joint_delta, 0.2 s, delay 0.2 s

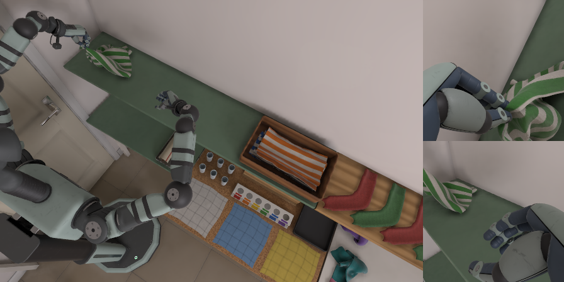R joints 121 44 77 77 36 -45 -28, 562 -103 579, -33 72 -62, 91 42 1, 28, tips 13 19 104, 18 60 105, 4 60 105, -11 61 102. L joints 145 30 37 55 48 -45 -72, 620 317 614, 10 0 -99, -93 36 -9, 0, tips 12 -32 105, 19 -41 105, 5 -42 106, -11 -38 102. Torso joints 839. Base. Camera 160 -536 1431, 39 17 -91, 51 -86 6

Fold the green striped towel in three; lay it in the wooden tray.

R500500500500500500500499t500500500i500500500m500500500r500500500 L506481525473520467556500t505468483i496519490m499511494r500500500 B500500500
